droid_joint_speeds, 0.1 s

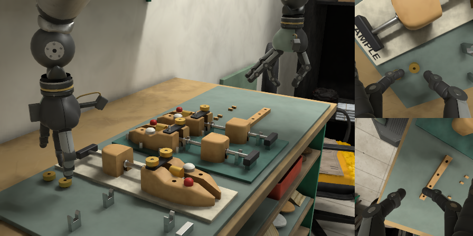R joints 113 61 -121 134 -75 0 129, 379 -282 1037, 0 0 -100, 85 52 0, 31, tips 0 -25 145, 23 102 130, 0 23 146, -23 103 129. L joints 94 34 -118 70 -66 12 97, 626 308 959, 0 0 -100, -87 50 0, 36, tips 0 28 145, 23 -102 129, 0 -26 147, -23 -101 131. Torso joints 849. Base. Camera 52 790 1320, 51 -79 -34, -84 -54 1

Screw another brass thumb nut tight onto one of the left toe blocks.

[0.00, -0.01, 0.00, -0.01, 0.00, 0.00, 0.00, 0.76, 0.000, 0.000, 0.000, 0.000, 0.000, 0.000, 0.000, 0.000, 0.000, 0.000, 0.000, 0.000, -0.15, -0.07, -0.02, -0.17, 0.10, -0.01, -0.07, 0.71, 0.000, 0.000, 0.000, 0.000, 0.000, 0.000, 0.000, 0.000, 0.000, 0.000, 0.000, 0.000, -0.001, 0.000, 0.000, 0.00]
